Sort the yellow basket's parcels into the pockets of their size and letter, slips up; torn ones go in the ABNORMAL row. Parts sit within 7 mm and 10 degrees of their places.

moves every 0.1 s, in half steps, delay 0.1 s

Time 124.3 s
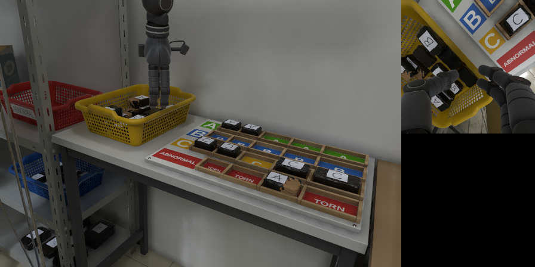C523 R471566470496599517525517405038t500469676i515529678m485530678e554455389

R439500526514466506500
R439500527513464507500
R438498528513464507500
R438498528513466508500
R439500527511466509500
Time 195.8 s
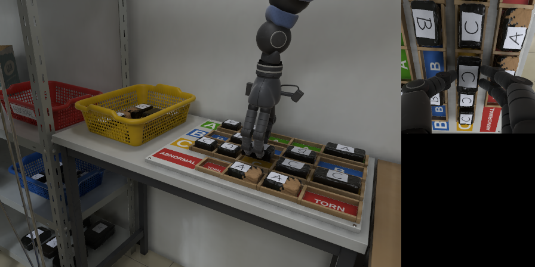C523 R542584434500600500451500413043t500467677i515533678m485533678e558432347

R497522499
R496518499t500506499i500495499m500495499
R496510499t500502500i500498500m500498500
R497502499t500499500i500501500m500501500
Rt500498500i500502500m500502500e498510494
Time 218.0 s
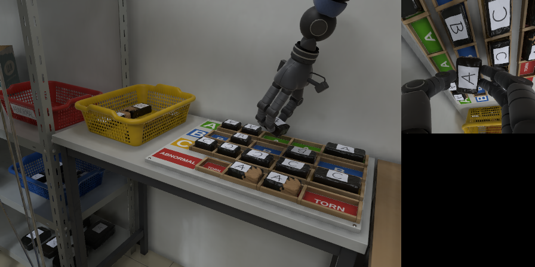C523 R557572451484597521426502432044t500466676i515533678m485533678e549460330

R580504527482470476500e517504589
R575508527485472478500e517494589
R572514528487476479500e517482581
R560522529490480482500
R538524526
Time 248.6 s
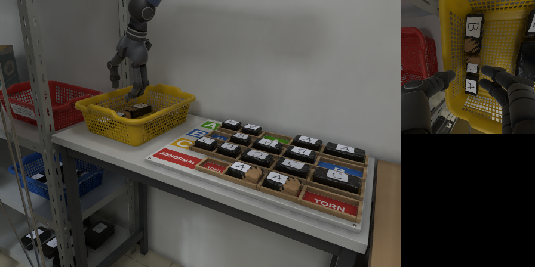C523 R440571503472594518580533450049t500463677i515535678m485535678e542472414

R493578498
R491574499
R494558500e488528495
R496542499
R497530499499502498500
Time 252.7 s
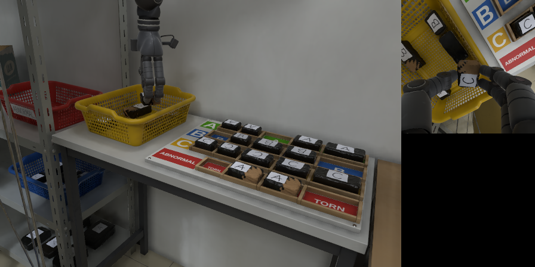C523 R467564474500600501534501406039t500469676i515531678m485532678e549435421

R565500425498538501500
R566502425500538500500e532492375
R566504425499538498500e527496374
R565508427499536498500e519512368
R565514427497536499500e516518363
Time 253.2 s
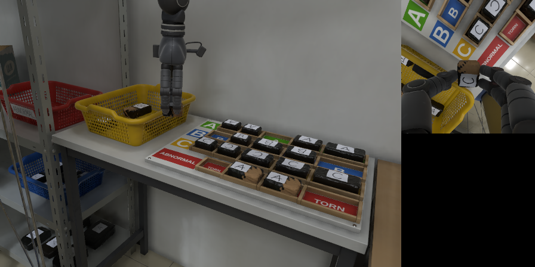C523 R485566454500600501501501400039t500469676i515531678m485532678e557435391

R566518425498536501500e507508368
R566520425500538500500e502496372
R565522425499538498500
R565522425499536498500
R559526433499532498500
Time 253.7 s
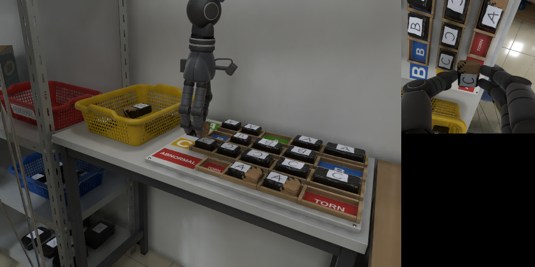C523 R503571435500600500468500405039t500469676i515531678m485532678e558436358

R551530442499528498500
R530532463500520500500
R514528483
R503516497
hold
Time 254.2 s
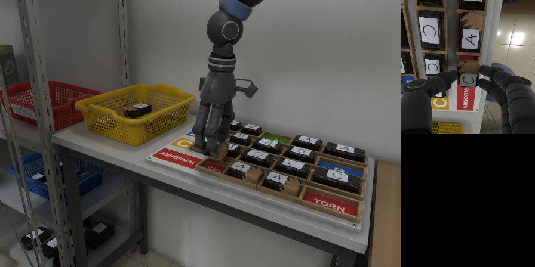C523 R513579424500600500451500413039t500469676i515531678m485532678e556438341

hold
R496496499
hold
hold
R496512501502502499500e499502503
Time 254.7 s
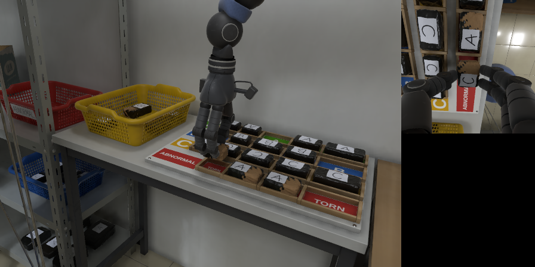C523 R513580424500600500451500413039t500469676i515531678m485532678e556438341

R494526502
R494532502
R496528501
R497522499
R497518499t500506499i500496499m500494499
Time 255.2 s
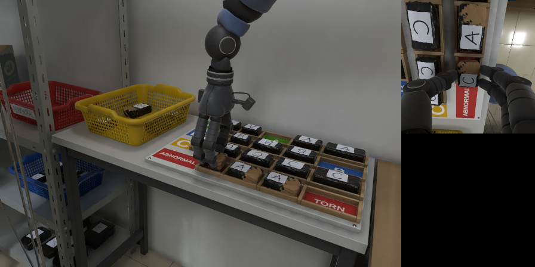C523 R513587425500600501451501413039t500469676i515531678m485532678e556441343

R496510499t500502500i500499500m500498500
R496504499t500499500i500501500m500501500
Rt500498500i500502500m500502500
Rt500497500i500503500m500504500
Ri500503500
Rt500498500m500502500
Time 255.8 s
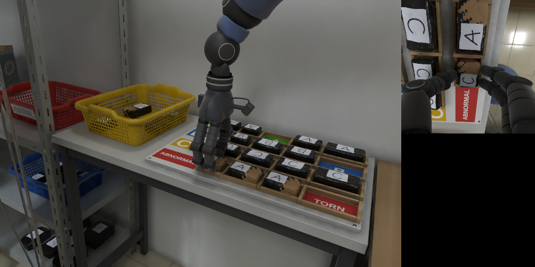C523 R513589425500600501451501413044t500466677i515533678m485534679e556442344

R498494501
R498478501t500499500
R497460503499502498500t500499500m500499500
R490446516501508497500
R485442532501516497500e507480515
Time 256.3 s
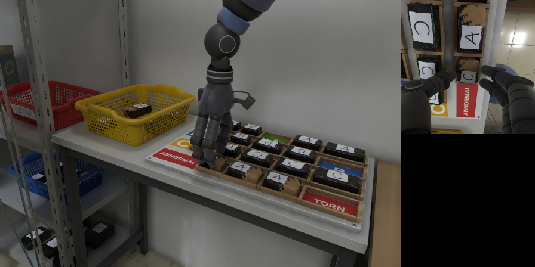C523 R513584425501600501450501414048t500464677i515535678m485535679e556441343

R476454551502526499500e508486546
R471468568501534497500
R469476575501538497500
R469480575501538497500
R468478573503538497500
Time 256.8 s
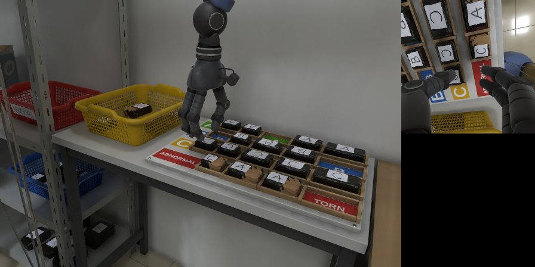C523 R507575441503600503428504431048t500464677i515535678m485535679e558439356

R468478571503538495500
R468478571503538495500e499502589
R467480573501538496500e496502594
R469480575501538496500e491502593
R469482575501538496500e489502592
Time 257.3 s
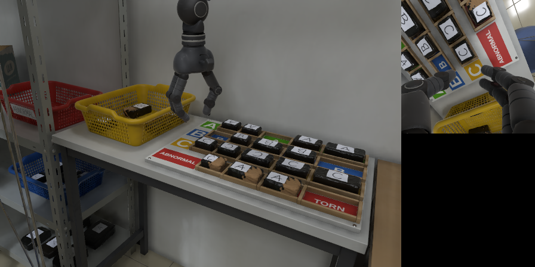C523 R499570460507600503409507459048t500464677i515535678m485535679e558440380

R468484573503538495500e485500591
R466488572502538493500e479490605
R468492571501536491500e472474618
R467496573501536489500e464462631
R468496573500536487500e455462631
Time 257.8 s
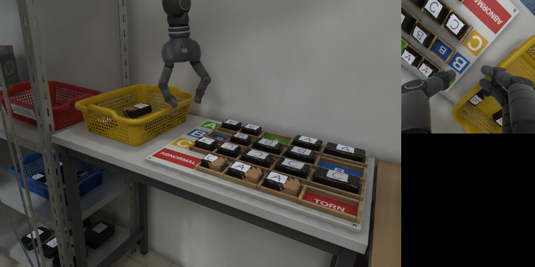C523 R492568479513599501401513492048t500464677i515535678m485535679e553438409

R468498573500536487500e445460633
R470498570498536488500e440466624
R470498570498536488500e437482612
R467500569498536488500e432478610
R470500570496536489500e428478604
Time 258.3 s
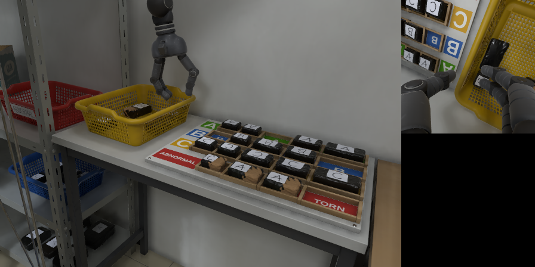C523 R484568498523597494406523524048t500464677i515535678m485535679e538429442

R472500565497534490500e428488592
R474498558497530490500e430480583
R480500544498522492500e443484564
R486498529499514496500
R493496513499506498500
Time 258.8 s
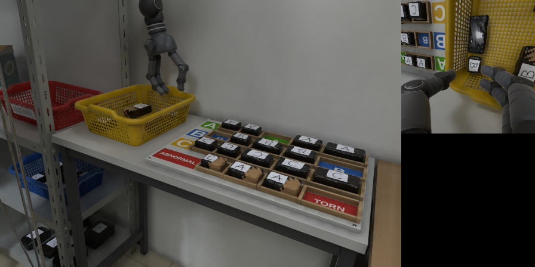C523 R479569512528595485417531546048t500464677i515535678m485535679e520423466

hold
R497500499500500500500
R497498499
R497500499
R497516499
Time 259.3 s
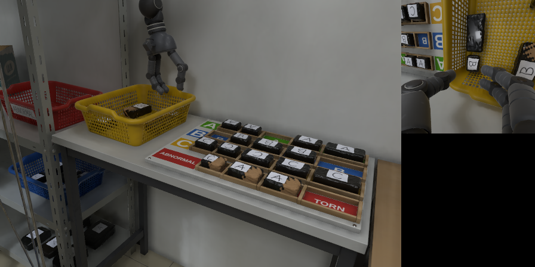C523 R478569513527595484418532548048t500464677i515535678m485535679e519424468

R499536498
R501560497
R501574496502498499500e491552505
R501574496
R501558497
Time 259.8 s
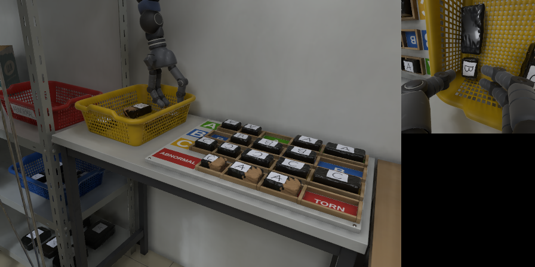C523 R479583513527595484418532547048t500464677i515535678m485535679e517432469

R497542499
R496528499
R494512500503498503500
R490500503505498509500
R487492504509500514500
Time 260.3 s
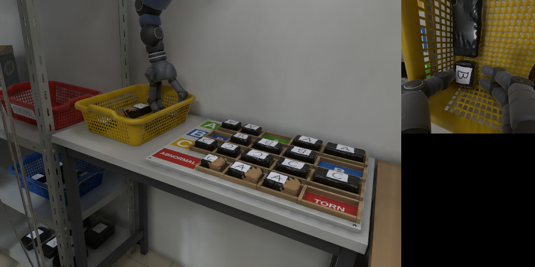C523 R479591513526595486417530547050t500463677i515535678m485535679e516440469

R485490507512500519500
R485490507513500521500
R485490507511500522500e543498451
R482490508511500522500t500502500e538498454
R483490507510500520500
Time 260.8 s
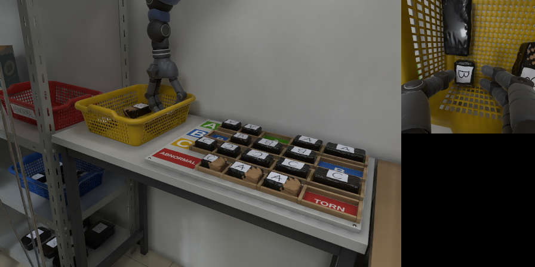C523 R475589515510599494414512549049t500463677i515535678m485535679e526439459

R487492504509500516500t500501500
R493492504507500510500
R503498497504500507500t500499500
R512506492
R510512491
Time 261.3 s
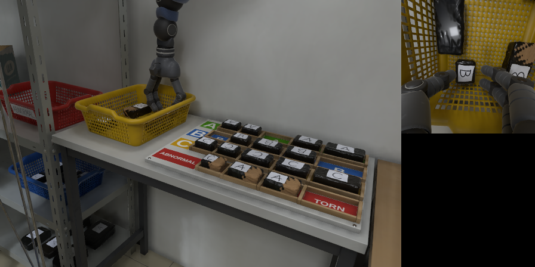C523 R474589515500600500413500549048t500464677i515535678m485535679e532439450

R501514497t500505500i500495500m500495500
R497512499t500512500i500488500m500488500
Rt500503499i500497499m500497499
Rt500505498i500496498m500495498
Rt500508497i500495498m500494498
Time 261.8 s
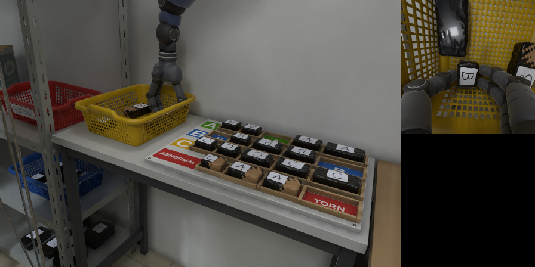C523 R475591515500600500413499549041t500467677i515531678m485531679e533441448

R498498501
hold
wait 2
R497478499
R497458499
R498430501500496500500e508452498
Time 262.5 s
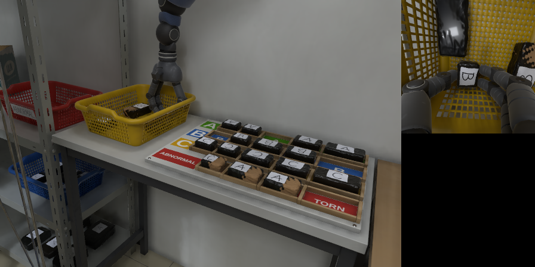C523 R475591515500600500413500549040t500468676i515531678m485530678e533440448

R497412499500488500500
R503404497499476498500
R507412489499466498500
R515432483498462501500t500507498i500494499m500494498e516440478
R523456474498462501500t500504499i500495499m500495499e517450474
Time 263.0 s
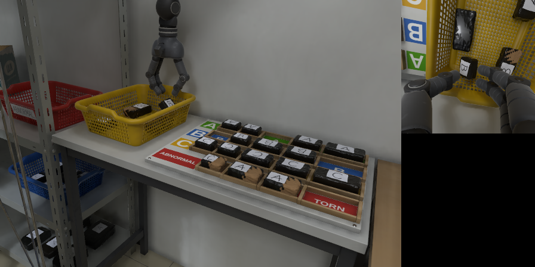C523 R476570514501600501406500535030t500474675i515527677m485526677e537425445

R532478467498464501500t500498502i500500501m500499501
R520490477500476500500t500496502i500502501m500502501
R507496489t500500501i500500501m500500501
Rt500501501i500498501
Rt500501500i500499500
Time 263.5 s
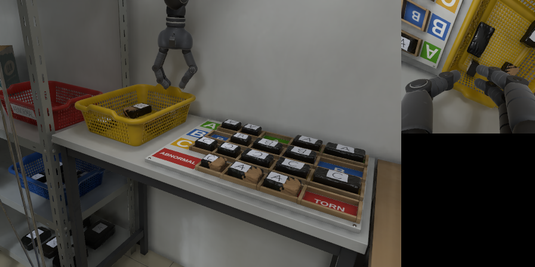C523 R482564508500600501401500511028t500474676i515525678m485524678e540417439

Rt500497500i500502500m500503500
R496500501499504498500t500488500i500511500m500512500
R493506504499510498500t500486500i500514500m500515500
R488512508499514496500
R487516511499518496500t500495500
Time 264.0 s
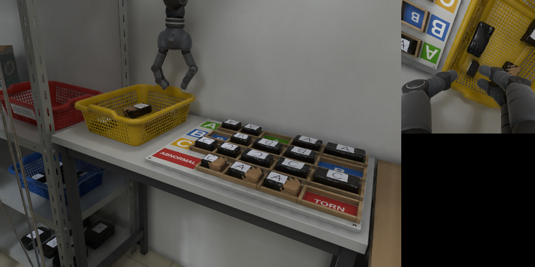C523 R481565509500600501401500514045t500465676i515533678m485533678e540418440

R485518511501520496500
R485518511500522494500
R483516512498522494500
R483518514498522494500
R485520511498522494500
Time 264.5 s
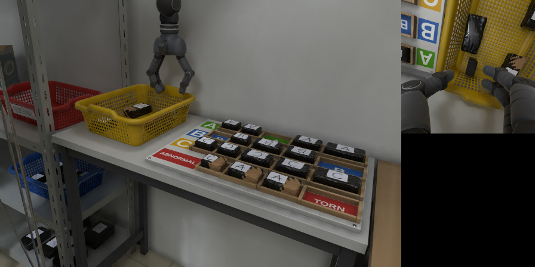C523 R478570512504600499405504532056t500460676i515538678m485539678e536423447

R485522511499520496500e479522527
R487528511499518496500
R490538507499514496500
R493542504499508498500
R494544502500504500500
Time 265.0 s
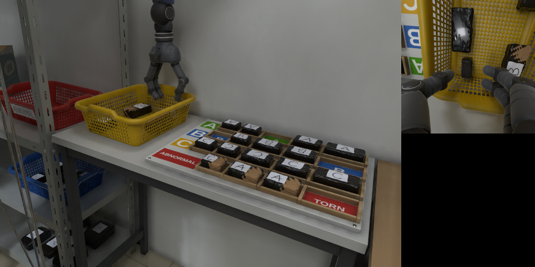C523 R475578514507600496412508547056t500460676i515538678m485539678e531430454

R496540499
R497536499
R497530499
R497526499e492518507
R495510504
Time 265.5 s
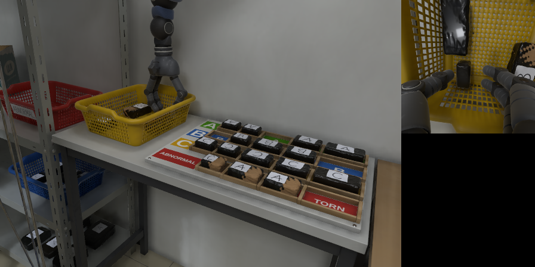C523 R475588515507600496413508549056t500460676i515538678m485539678e529438455

R489496506
R485486505
R485484505
R483484507
R484486509
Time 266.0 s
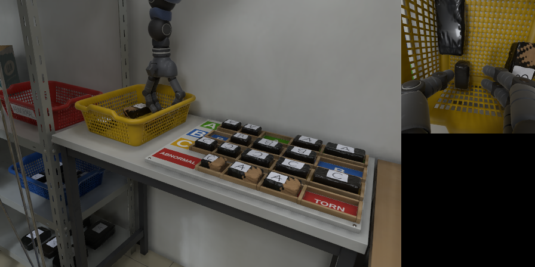C523 R473588516507600496413508549056t500460676i515538678m485539678e527438457

R482488510
R482488508
R482490508
R482492508t500501500i500499500m500499500
R483492507t500502500
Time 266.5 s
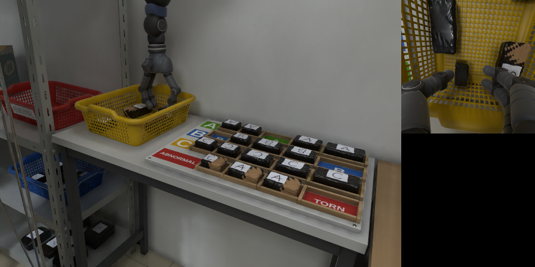C523 R469586518507600496413508549056t500460676i515538678m485539678e525437459

R485490507t500500501
R496486501503500503500t500501500i500499500m500499500
R508482493504500507500
R517478488506500511500t500502500i500499500m500499500
R515478489506500511500t500505499i500496499m500496499
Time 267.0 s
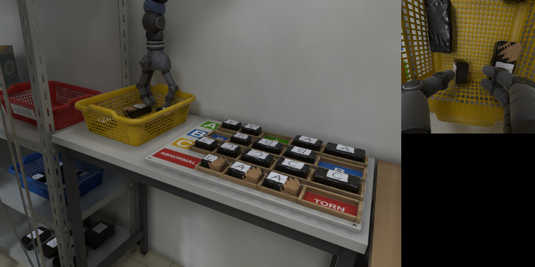C523 R467583519505600498413505549053t500461676i515537678m485538678e527436458

R508486493t500501500i500499500m500499500
Rm500499500
hold
hold
R508500491500502500500t500501500i500499500m500499500e506500492
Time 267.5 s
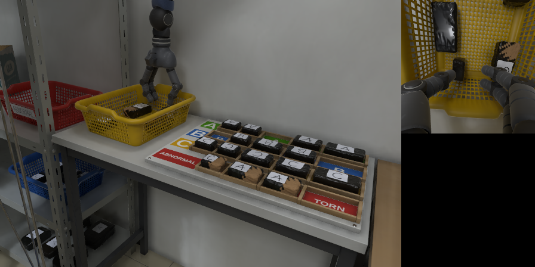C523 R470581518500600500413500549050t500463676i515536678m485536678e532435452

R520506485500504500500e515498481
R524510484500506500500t500504500i500497500m500497500
R519514486t500500501i500500501m500501500
R508518493500502500500t500503500i500498500m500498500
R501522497t500501500i500497500m500497500
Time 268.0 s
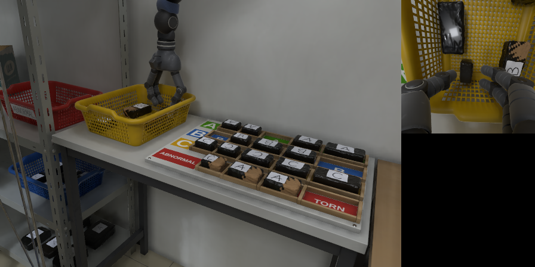C523 R474583515500600500414500552046t500466677i515534678m485534678e534435448

R497520499t500503499i500498499m500498500
R497516499t500503500i500497500m500498501
R498510501t500511500i500489500m500491500
Rt500511500i500489500m500488500
Rt500511500i500488500m500488500
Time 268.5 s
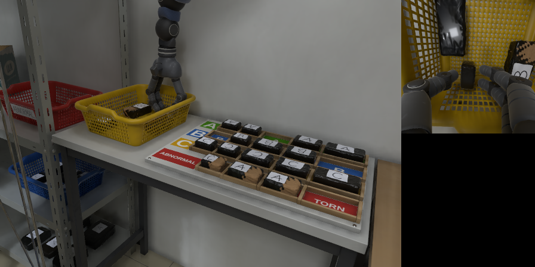C523 R475588515500600500415500552036t500471677i515529678m485530678e534439448

R497498499t500501500i500499500m500498500
Rt500503498i500498499
Rt500507497i500496498m500497498
Rt500508497i500494498m500495498
hold
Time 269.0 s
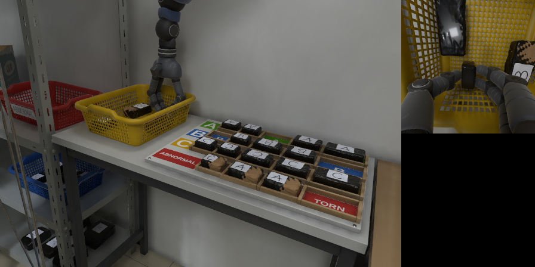C523 R475588515500600500415500552026t500476676i515524678m485525678e534439448

R497488499t500508497i500493498m500494498
R496470499
R494458500499492498500t500508498
R487458498498476494500e493462517
R480468498497462490500e478462536
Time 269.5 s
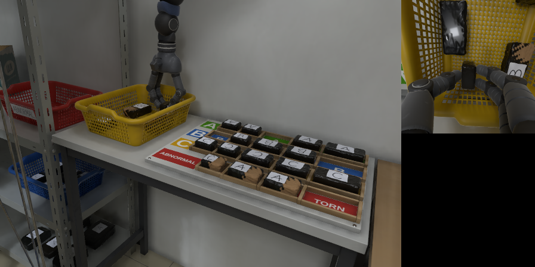C523 R474583515501600500413501548025t500476676i515524678m485524678e534436448

R475482495496454489500e471468543
R477488495496450489500e469478541
R477490493496448489500e465480542
R477490493498450486500e474496531
R477492493500450487500e486514515
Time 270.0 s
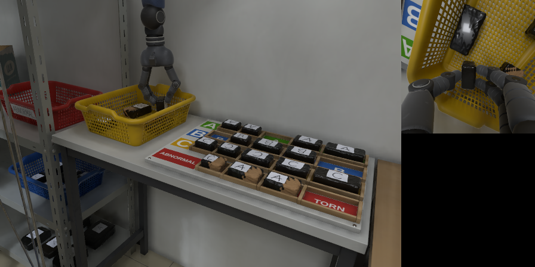C523 R469579513511599500401511507025t500476677i515524678m485524678e527428458

R476494491500450487500e488510514
R479494492502450485500
R479498492505452482500e478506524
R483504493508458479500e487530512
R482508491511460476500e486536515
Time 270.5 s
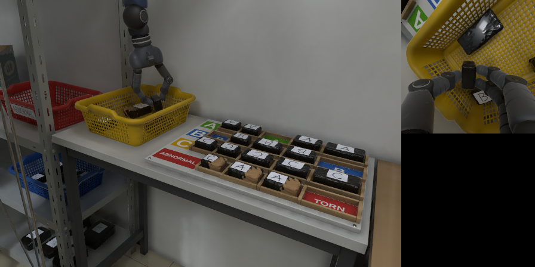C523 R465579511523597510410525465025t500476677i515524678m485524678e522428464

R486510490513460475500e479530519
R486512488516462476500e489550504
R486512488516462478500e494552495
R486512488519462479500e502552487
R486512490521462479500e523566466
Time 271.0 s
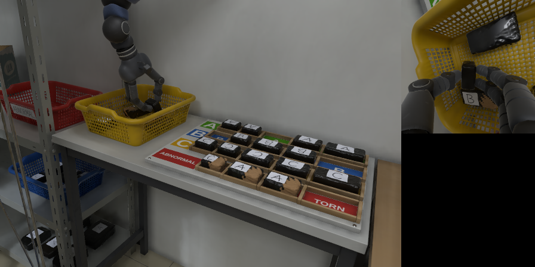C523 R462582510535588532434547441025t500476677i515524678m485524678e519439466

R488514489521464481500e540578439
R490514488520466485500e547554431
R491510492517474488500e539518452
R494508494514482491500e523490480
R492508494511488494500e506472505
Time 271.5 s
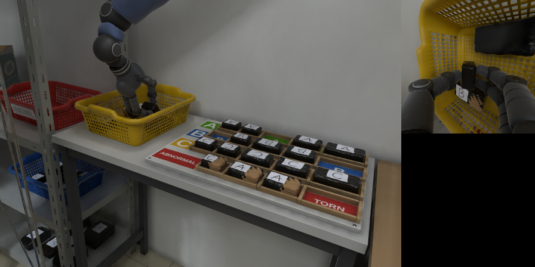C523 R460585508534576555460565435025t500476677i515524678m485524678e525453455

R492512496510494497500e490470522
R495512497510498497500
R495512497508500498500
R497508497506500498500t500504499i500497499m500497499
R495504497504500499500t500499500i500499500m500499500
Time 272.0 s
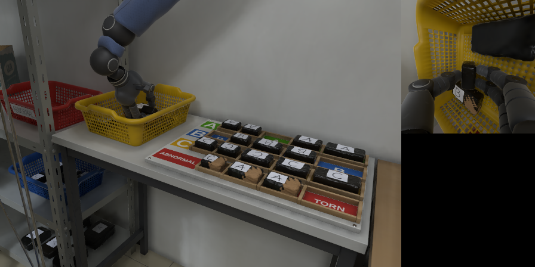C523 R459588508535570562465571439025t500476677i515524678m485524678e524452457

Rt500499500i500502500m500501500
Rt500498500i500503500m500503500
Rt500497500i500504500m500504500
R497498499t500496500i500504500m500504500
Rt500496500i500502500
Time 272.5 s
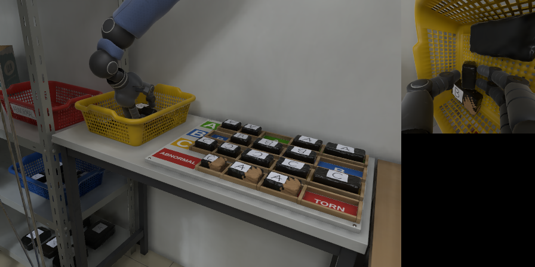C523 R459589507535569563465572440033t500473677i515528678m485528678e522451460

Rm500501500
R493494498t500495500i500503500m500503500
R490486488
R486478481499500498500
R485476480
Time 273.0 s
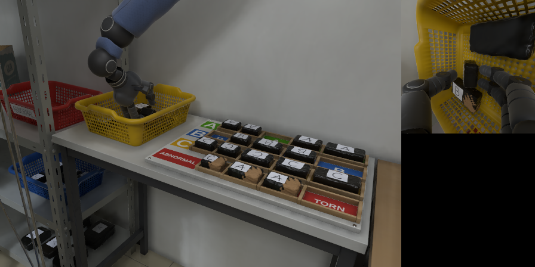C523 R458587506535570563465572440043t500466677i515532678m485532678e523452458

R486478483498500501500t500497500i500504500m500504500
R489482491491500505500
R494486500484500509500
R500490506477500514500m500501500
R502488512471498515500e522490470
